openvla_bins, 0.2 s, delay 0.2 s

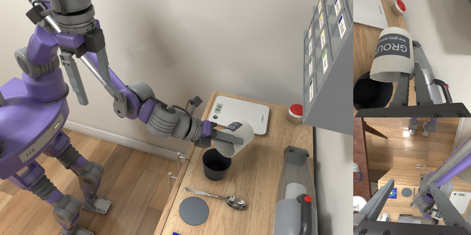R -180 -68 563, 0 71 70, 34 -66 67, 80. L 176 71 749, 88 27 38, 46 -30 -84, 10. Camera 1527, 0 -71 -70

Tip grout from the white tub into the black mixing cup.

128 128 128 128 128 128 255 122 131 124 148 144 113 19
